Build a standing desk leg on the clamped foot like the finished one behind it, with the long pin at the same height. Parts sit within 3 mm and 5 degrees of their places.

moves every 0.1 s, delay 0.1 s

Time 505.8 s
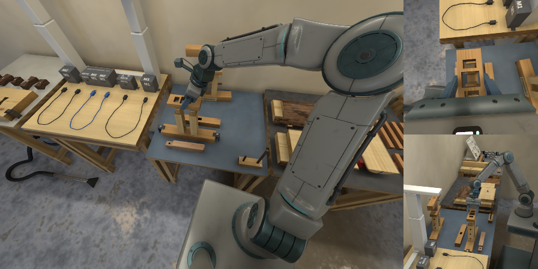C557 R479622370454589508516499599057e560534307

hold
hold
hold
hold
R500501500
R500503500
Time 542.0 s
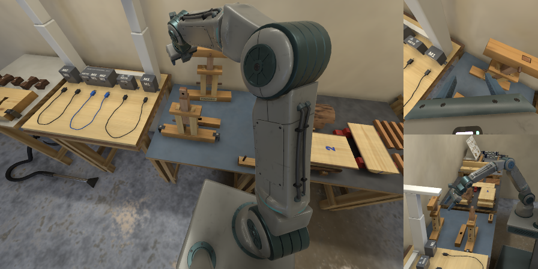C557 R477602417482578560587484547068e532536310

R521545492494482497500
R520543486494481497500
R518540481494481498500
R517537479494481498500
R515534479495481499500
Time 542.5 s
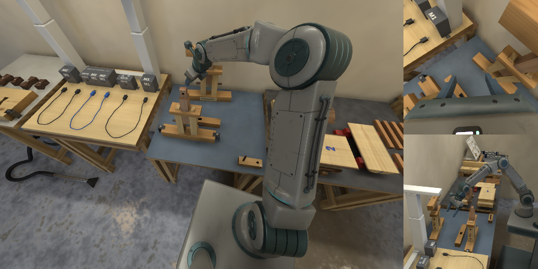C557 R488627409468586540562486578068e548541317

R514534479495482499500
R514532479495482500500
R513530479495481500500
R513531479495481501500
R513534479495481502500
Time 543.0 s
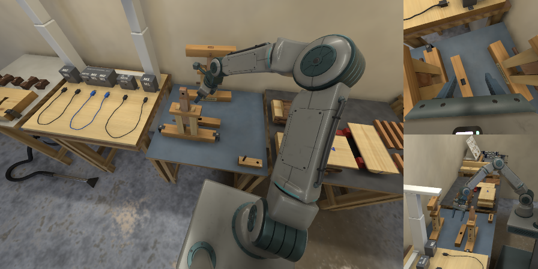C557 R495643399459589522535493594068e565550324

R511539481496484502500
R508543483497488501500
R501537489498493501500
R497527496499497501500
R497515500
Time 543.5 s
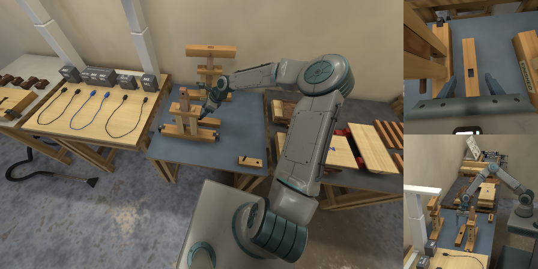C557 R498664392454589509516499599068e573564332

hold
hold
hold
hold
R499506500
R497514501
